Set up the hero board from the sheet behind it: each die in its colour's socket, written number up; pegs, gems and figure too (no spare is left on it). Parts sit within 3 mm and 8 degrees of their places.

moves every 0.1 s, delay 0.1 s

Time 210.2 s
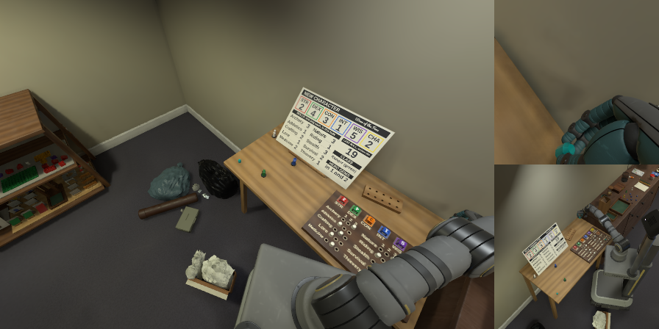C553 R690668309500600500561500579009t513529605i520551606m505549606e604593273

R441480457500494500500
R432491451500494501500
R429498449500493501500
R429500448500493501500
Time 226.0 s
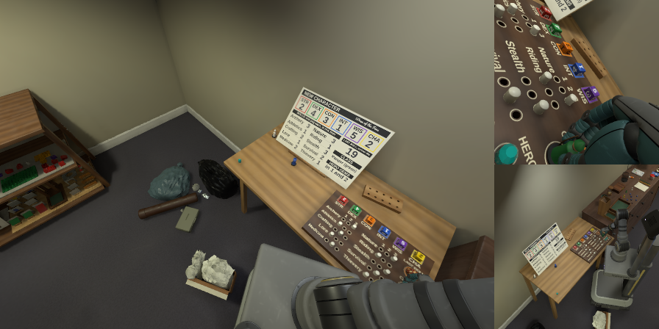C553 R624671261501600502540498592008t512530604i520551606m506550606e582555248

hold
Rt501504499i500498499
Rt500501500i500499500m500499500
Rt500499500i500501500m500501500
Rt500499500i500502500m500502500
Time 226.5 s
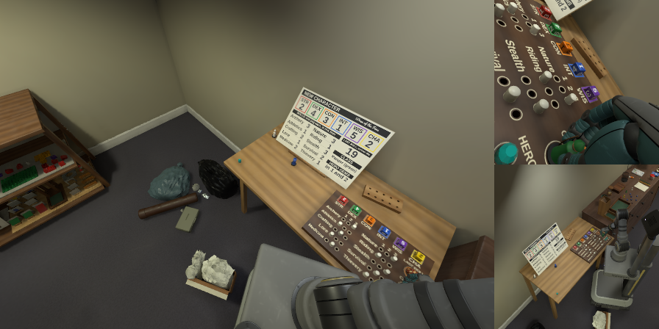C553 R624671261501600502540498592009t512529605i520551606m506550606e582555248

Rt500498500i500502500m500502500
Rt500498500i500503500m500503500
Rt500494500i500505500m500506500
Rt500489500i500510500m500510500
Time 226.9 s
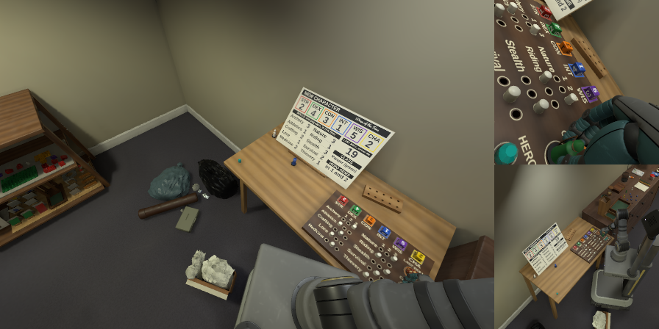C553 R624671261501600502540498592014t512527605i520554606m506553606e582555248

Rt501487500i500512500m500512500
Ri500508500
hold
hold
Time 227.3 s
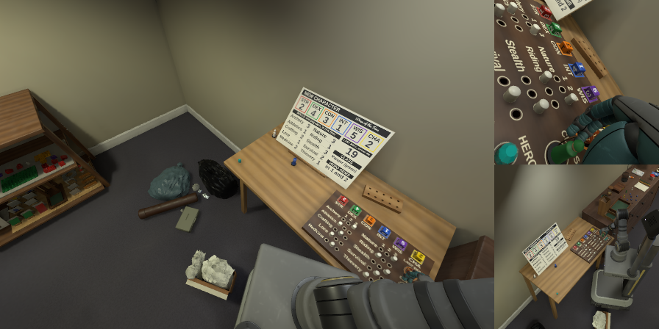C553 R624671261501600502540498592038t513515605i520565606m506565606e582555248

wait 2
R500499501
R500494501
R500486501
R500475500
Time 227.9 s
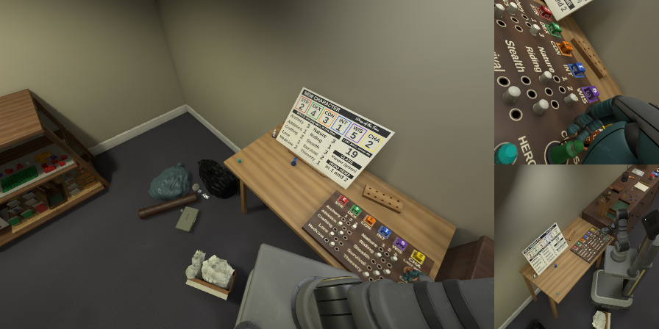C553 R624670261501600501540498592040t513513605i520565606m506566606e581554248

R499465500
R495454497
R490447493
R483448488
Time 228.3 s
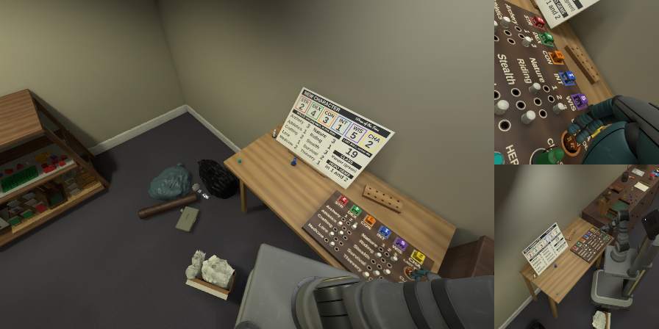C553 R623658260502600501540498592040t513513605i520565606m506566606e568548248

R478454483
R476464482
R478472483
R482480486
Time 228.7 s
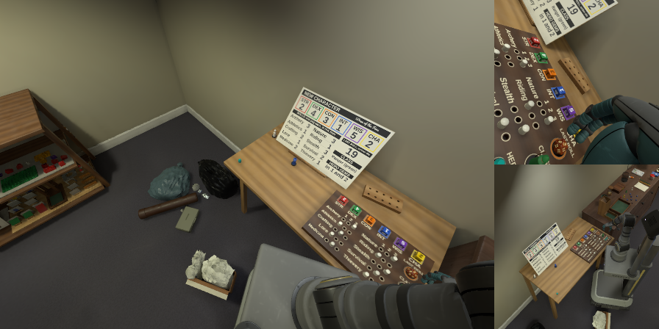C553 R616644255502600502540498592040t513513605i520565606m506566606e551544245

R487487490
R492493495
R497497498
hold
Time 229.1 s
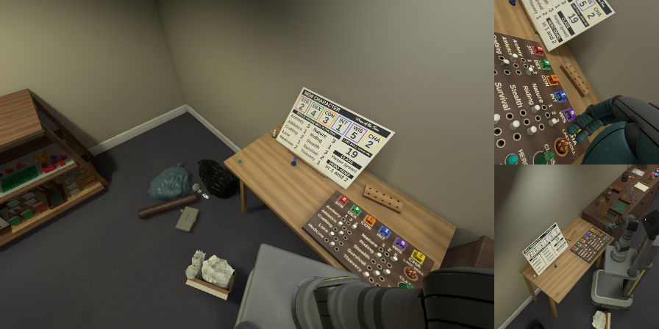C553 R612639252502600502540498592040t513513605i520565606m506566606e545544244

hold
hold
hold
hold
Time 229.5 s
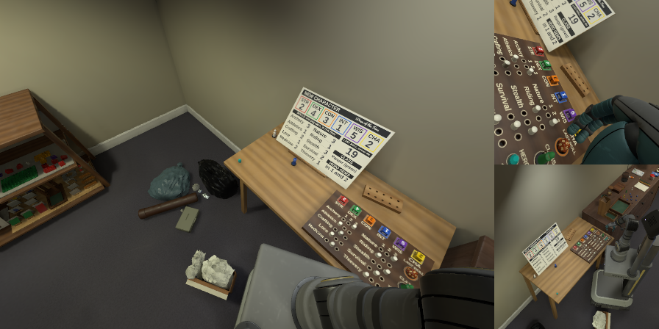C553 R612639252501600502540498592040t513513605i520565606m506566606e546544244

hold
hold
hold
hold
